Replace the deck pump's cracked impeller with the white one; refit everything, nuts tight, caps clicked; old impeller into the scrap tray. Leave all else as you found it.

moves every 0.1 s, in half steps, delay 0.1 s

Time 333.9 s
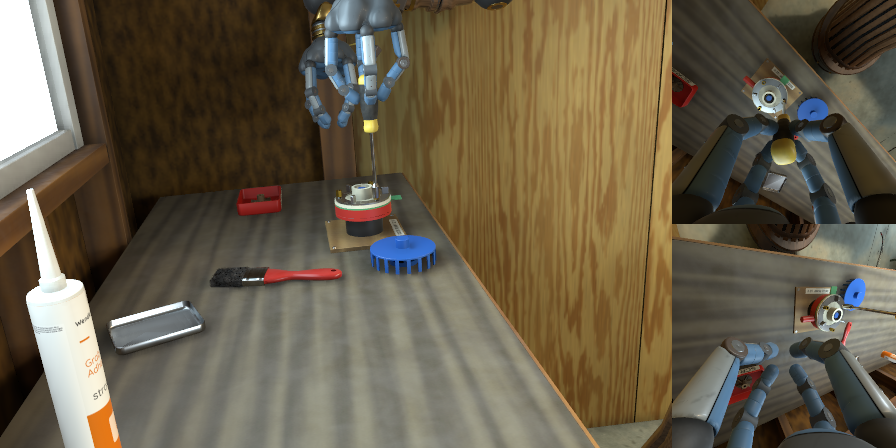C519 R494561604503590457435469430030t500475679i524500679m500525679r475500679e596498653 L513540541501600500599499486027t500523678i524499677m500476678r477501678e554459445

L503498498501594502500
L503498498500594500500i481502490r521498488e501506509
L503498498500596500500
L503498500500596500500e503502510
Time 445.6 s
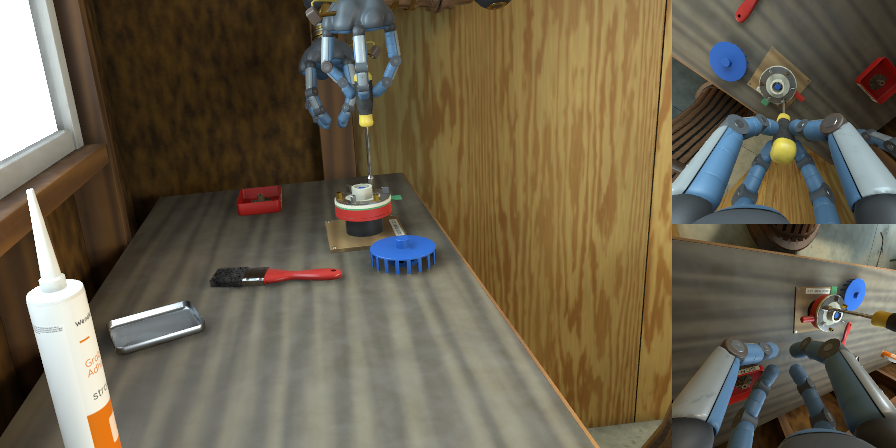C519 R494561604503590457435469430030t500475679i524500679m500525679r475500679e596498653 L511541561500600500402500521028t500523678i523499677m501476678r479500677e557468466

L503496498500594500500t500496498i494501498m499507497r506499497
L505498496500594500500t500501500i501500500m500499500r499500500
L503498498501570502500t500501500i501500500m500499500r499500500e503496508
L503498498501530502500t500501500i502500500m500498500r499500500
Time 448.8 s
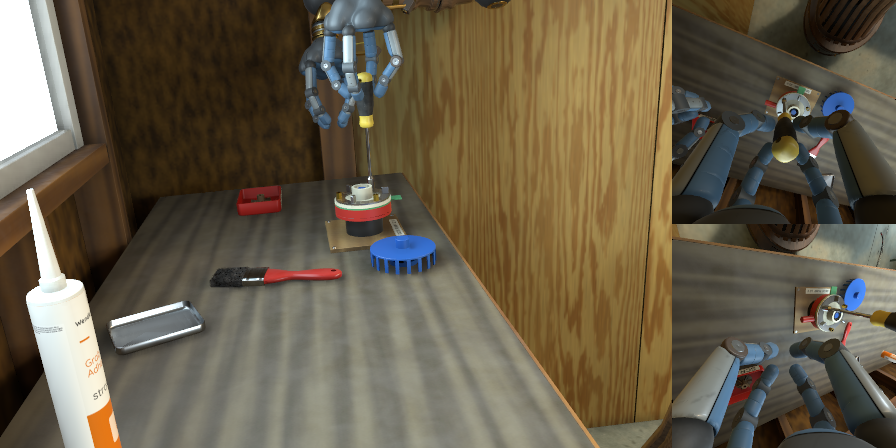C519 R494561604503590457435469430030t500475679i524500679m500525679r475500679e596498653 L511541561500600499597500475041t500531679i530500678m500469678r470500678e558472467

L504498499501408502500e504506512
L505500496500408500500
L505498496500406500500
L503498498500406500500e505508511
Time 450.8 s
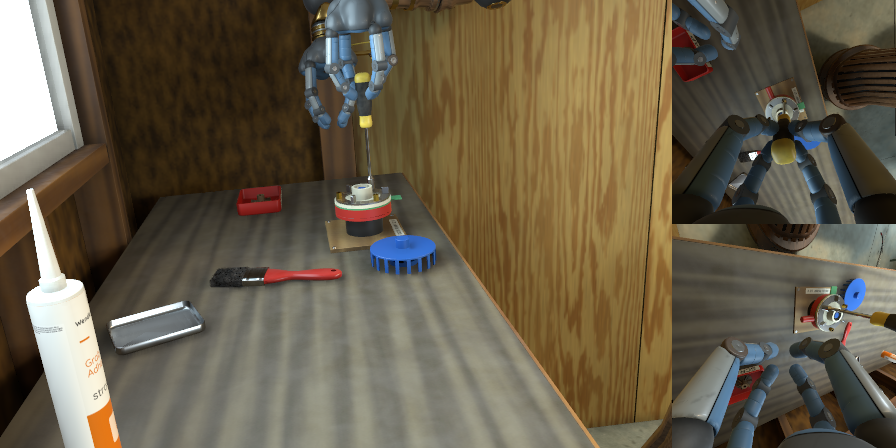C519 R494561604503590457435469430030t500475679i524500679m500525679r475500679e596498653 L511541561500600500592500539026t500522678i523499677m500476678r476501677e558474467

L505496496500594500500
L502496496500594500500
L503496498500594500500e504494509
L503496498500594500500
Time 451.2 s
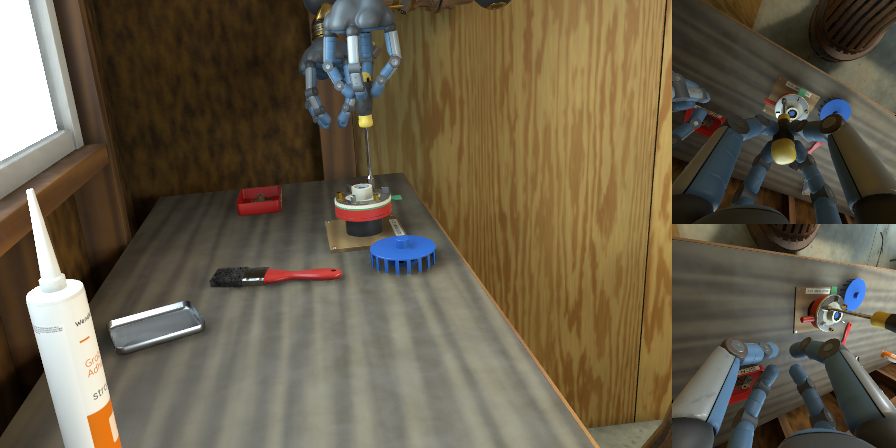C519 R494561604503590457435469430030t500475679i524500679m500525679r475500679e596498653 L511541561500600500592500460026t500522678i523499677m500476678r476501677e558472467

L503496498501594502500
L503498498501594502500i481503490m501521489r520497489e501496512
L503498498500594500500
L503498498500594500500
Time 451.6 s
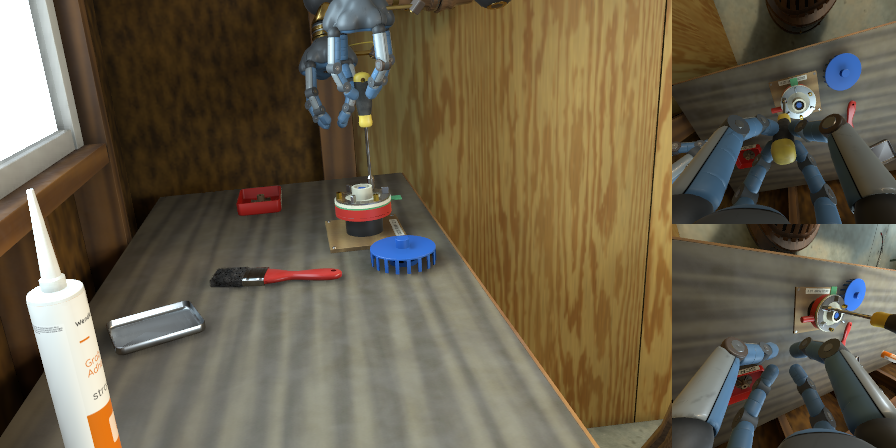C519 R494561603503590457435469430030t500475679i524500679m500525679r475500679e596498653 L511541561500600500543500410026t500522678i523499677m500476678r476500677e558471466

L506498498500594500500e502492513
L503498498500594503500
L503496498501594502500
L503496498500596500500e503496515
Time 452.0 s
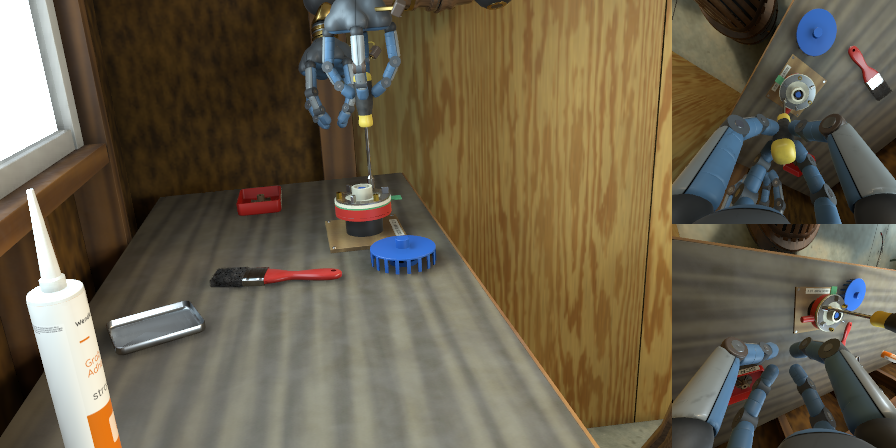C519 R494561604503590457435469430030t500475679i524500679m500525679r475500679e596498653 L511541561500600500472500404026t500522678i523499677m500476678r476500677e557470466

L503496498500596500500
L503496498501594502500
L505498496501594502500e501498509
L503498498501594502500
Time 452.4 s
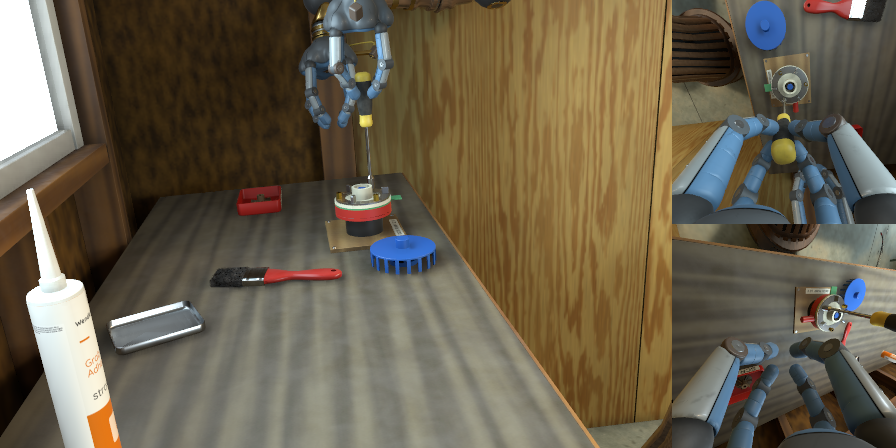C519 R494561604503590457435469430030t500475679i524500679m500525679r475500679e596498653 L511541561500600500415501447026t500522678i523499677m500476678r476500677e557469466

L503496498500594500500
L504496499500594500500e505498514
L504498499501594502500t500487493i481504490m500521488r520496489
L503496498501594502500i482504490m501520488r519496489e501492512
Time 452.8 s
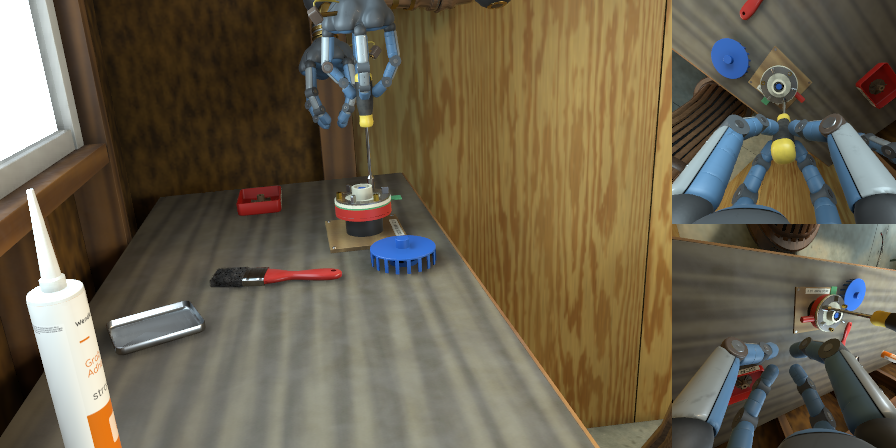C519 R494561604503590457435469430030t500475679i524500679m500525679r475500679e596497653 L511541561501600500401501516026t500522678i523499677m500476678r476501677e558469467

L503496498501594502500t500494497i491502496m501510495r509498496
L503496498501594502500t500501500i500501500m501500500r500499500
L505496496500580500500i501501500m501499500r499499500
L503498498500544500500t500502500i501503500m502498500r498497500e503494515
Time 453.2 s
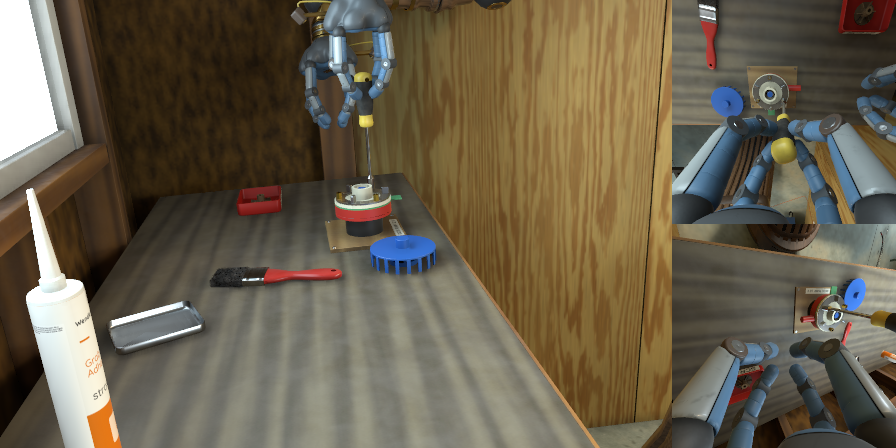C519 R494561604503590457435469430030t500475679i524500679m500525679r475500679e596498653 L511541561500600500435500576027t500523678i525497678m499476678r475504678e557468466

Lt500503500i501501499m501497500r498498499
Lt500504500i503501500m501496500r497499500
Lt500504500
L505498496500496500500i503501501
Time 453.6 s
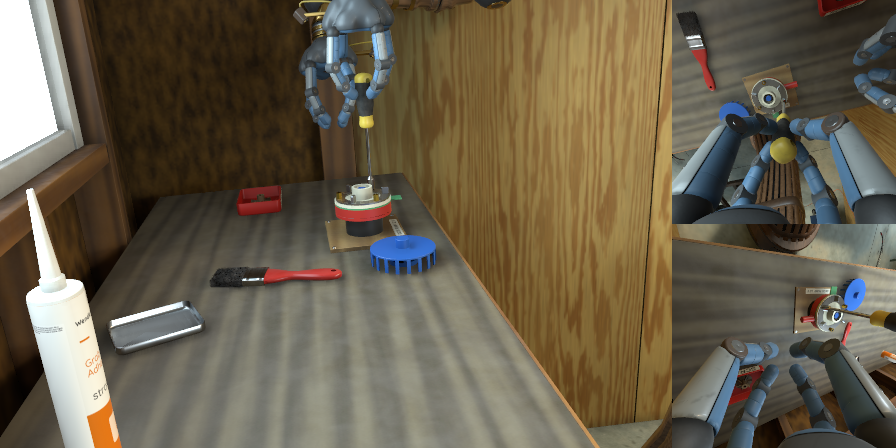C519 R494561604503590457435469430030t500475679i524500679m500525679r475500679e596498653 L511541561500600500444500583034t500527678i526499678m500472678r472501678e557467467

L505498496500464500500t500503501i503500501m500498501r498500501
L503498498500428500500
L503498498500412500500
L503498498500408500500i502500500e504502512
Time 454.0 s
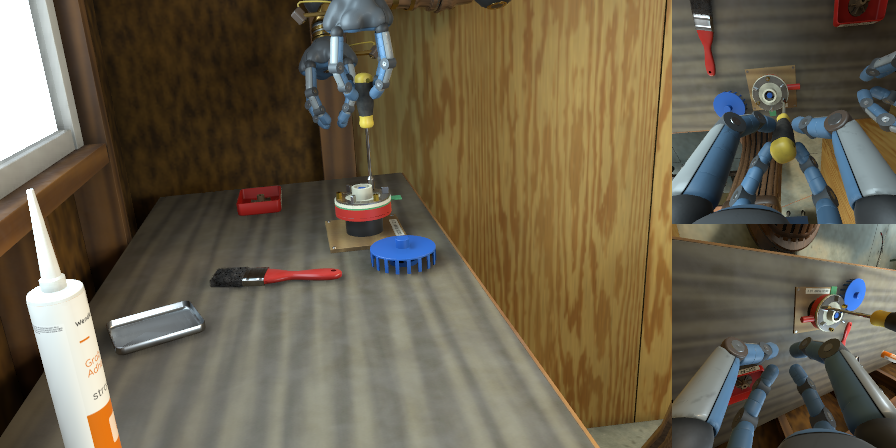C519 R494561604503590457435469430030t500475679i524500679m500525679r475500679e596498653 L511541561500600500418500558040t500530679i529500679m500470679r470500678e557469467

L503498498500408500500t500501500
L503496498500408500500
L505498496500408500500e502504513
L503498498500408500500
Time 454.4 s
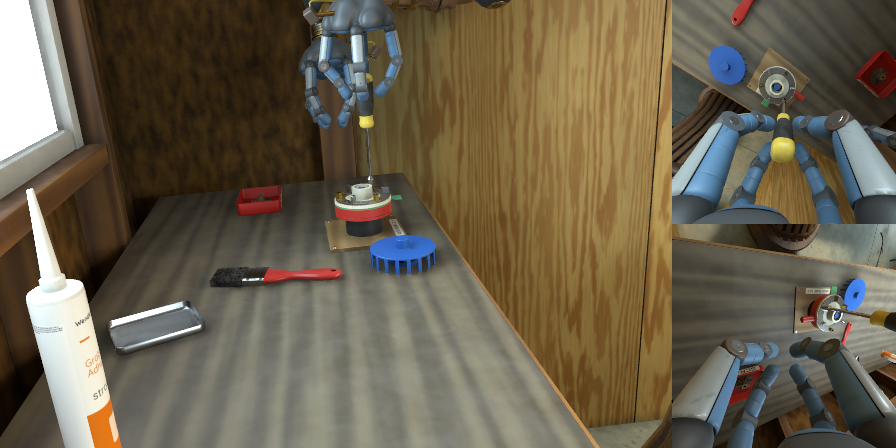C519 R494561604503590457435469430030t500475679i524500679m500525679r475500679e596498653 L511541561501600500400501491041t500531679i531500679m500470679r470500678e557469466

L503498498500408500500m500499500
L504498499500408500500e503502515
L503498498498408501500
L503496498500408500500
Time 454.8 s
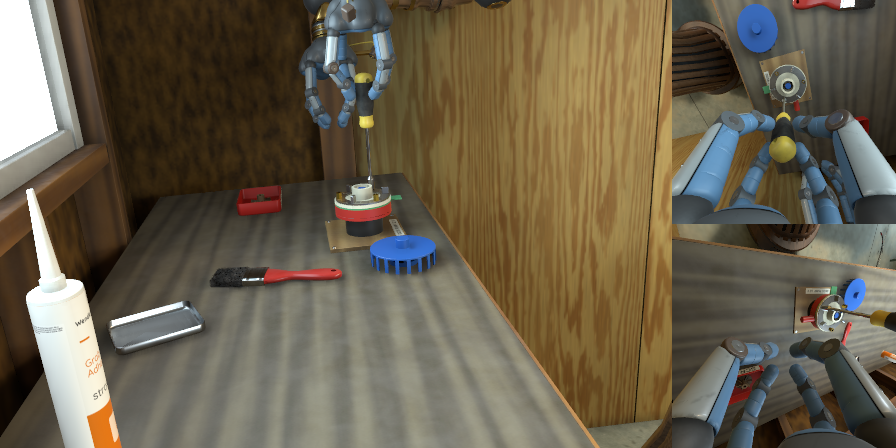C519 R494561604503590457435469430030t500475679i524500679m500525679r475500679e596498653 L511541561500600500430500429042t500531679i531500679m500470679r470500678e557469466

L506498498500408500500e504504512
L505500496500408500500
L503498498500408500500
L503498498500408500500e503502515
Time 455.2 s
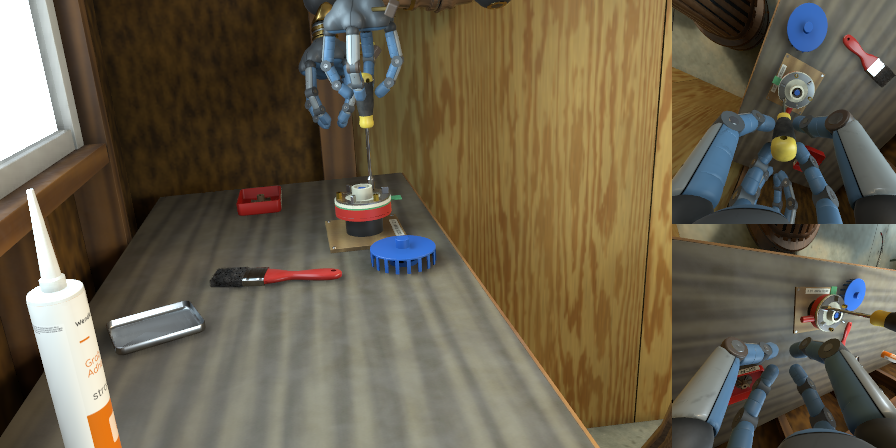C519 R494561604503590457435469430030t500475679i524500679m500525679r475500679e596498653 L511541561500600500493500400042t500531679i531500679m500469679r470500678e558471466

L503498498500410500500
L503496498500410500500
L505498496500408500500e503506515
L505498496500408500500
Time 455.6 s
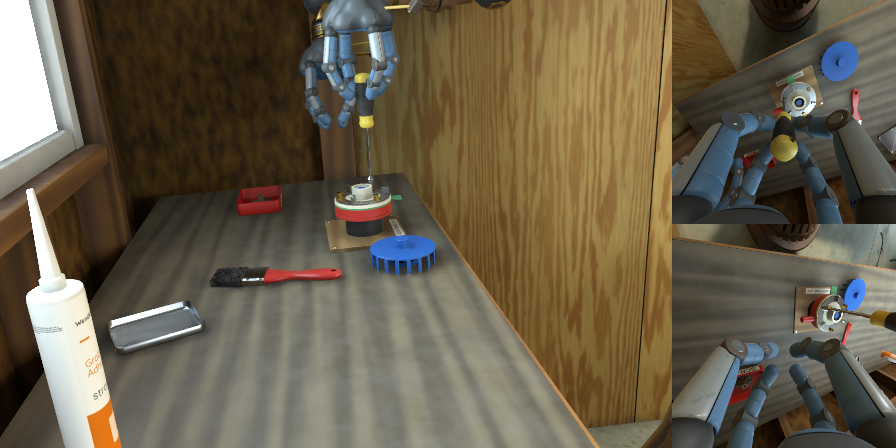C519 R494561604503590457435469430030t500475679i524500679m500525679r475500679e596498653 L511541561500600500559500419042t500531679i531500679m501469679r470500678e558471467

L503498498500408500500t500497500i497500500m499504500r503500500e505506511
L503498498500408500500t500496500i496500500m500505500r504500500
L503496498500412500500t500496500i496500500m500505500r504500500e504500512
L503498498500444500500t500496500i495500500m500505500r504500500
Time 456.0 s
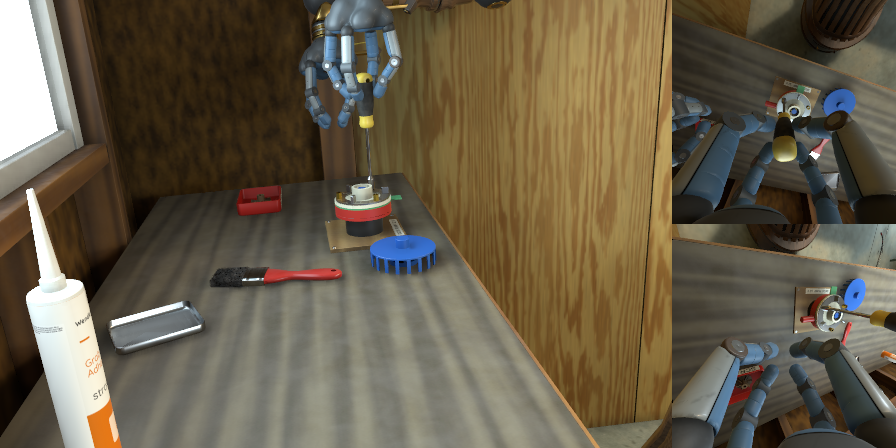C519 R494561604503590457435469430030t500475679i524500679m500525679r475500679e596498653 L511541561500600500597500477035t500528679i528500679m500473679r473500679e558472467

L503498498501480502500t500496500i495500500r504500500
Lt500497499i496500498m500505498r504500498
Lt500490495i486500492m500516492r515500492
L503498498500504500500t500484490i476501485m500525484r524500485
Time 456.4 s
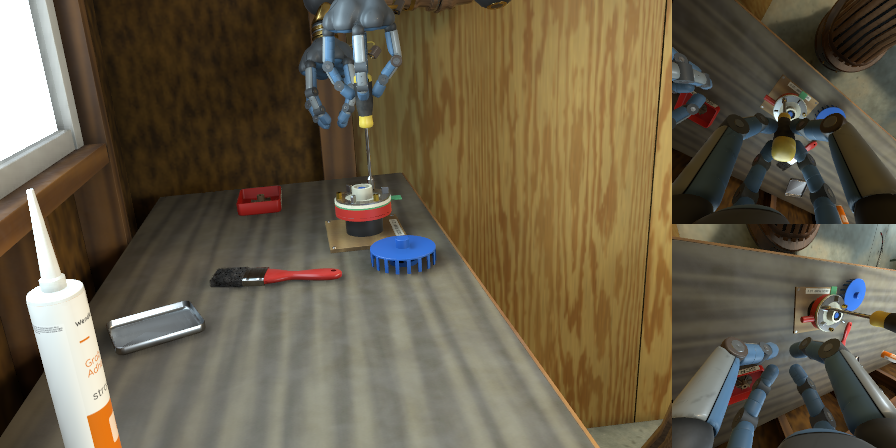C519 R494561604503590457435469430030t500475679i524500679m500525679r475500679e596498653 L511541561500600500600500494030t500525679i525499679m500475679r475500679e558472466

L503498498500522500500t500482489i474501484m500527483r526499484
L504496499500544500500r525499485
L504494499500554500500i476501486m500525485
L503496498500556500500i476502486r525497485
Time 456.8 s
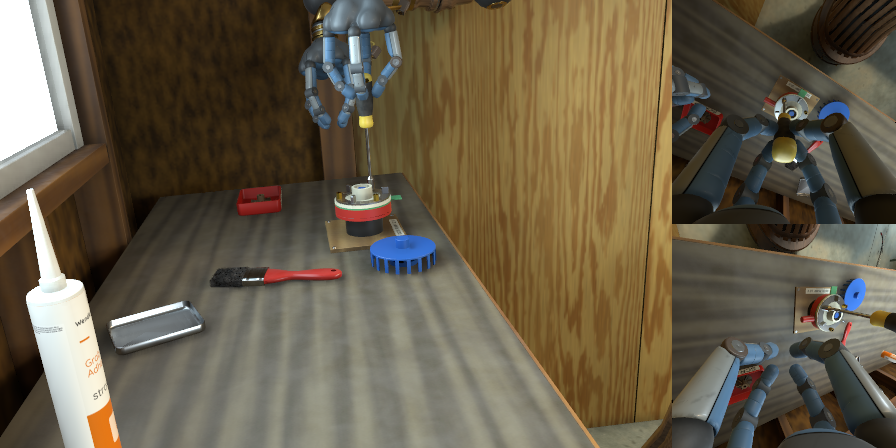C519 R494561604503590457435469430030t500475679i524500679m500525679r475500679e596498653 L511541561500600500596500472027t500524678i523498677m499477678r477502677e558472467

L503496498500556500500i476503486m502525485e504494509
L503494498500558500500
L503496498501558502500i477504487m504525485r526495485
L503496498501556502500
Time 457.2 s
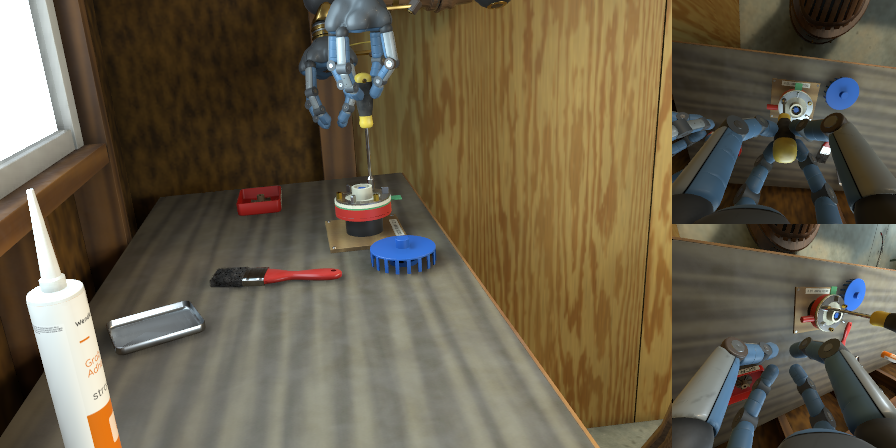C519 R494561604503590457435469430030t500475679i524500679m500525679r475500679e596498653 L511541561500600500576500435027t500524678i522497677m496477678r476504678e558472466

L502494496500544500500i478507487m508525485r527492485e502492513
L502496496500528500500
L500496497500522500500
L502496496500520500500i478508487m509525485r527491484
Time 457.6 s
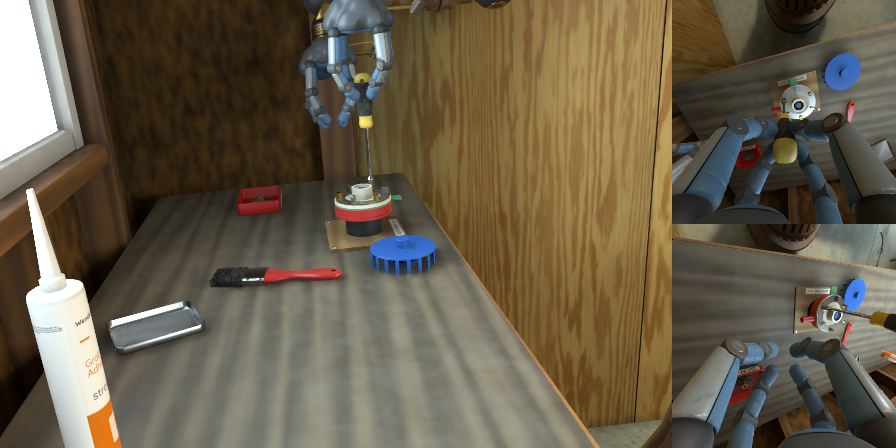C519 R494561604503590457435469430030t500475679i524500679m500525679r475500679e596498653 L511541561500600500555500417027t500524678i522497677m496477678r476504678e558471467

L503496498500520500500
L502496496502522499500t499483490i478509487m510525485r527490484
L502496496502522499500
L503498498500496500500t499483490i478511487m511525484r527489484
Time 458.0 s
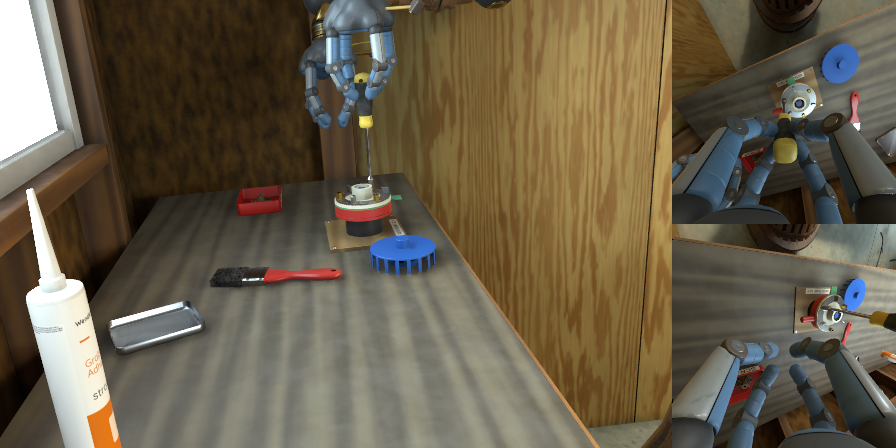C519 R494561604503590457435469430030t500475679i524500679m500525679r475500679e596498653 L511541561500600500543500410027t500524678i522496677m495477678r476504678e558471466

hold
Lt499483490i477512486m511525484r526488484
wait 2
Lt499487493i482504490m504519489r520496489
Lt500495498i494503497m503507497r507497497
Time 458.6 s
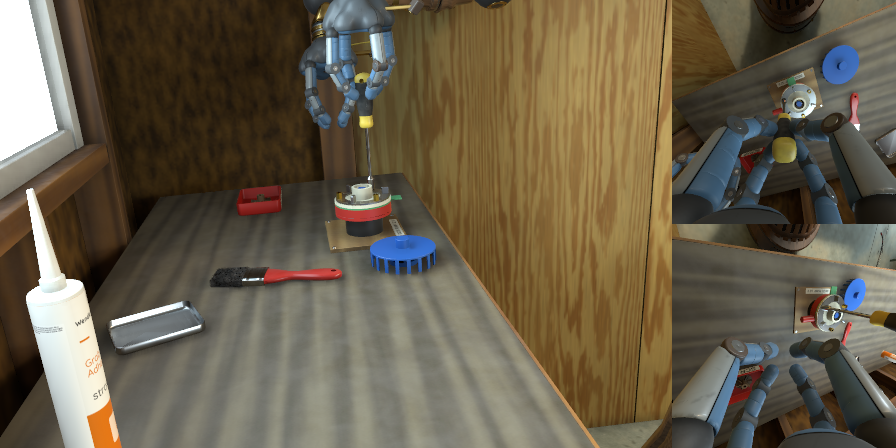C519 R494561604503590457435469430030t500475679i524500679m500525679r475500679e596498653 L511541561500600500548500412027t500524678i523497677m497477678r477503677e558472467

Lt500501500i501500500m500499500r499500500
Lt500501500r499499500
Lt500502500i502501500m501499500r499499500
Li502501500m501498500r498499500
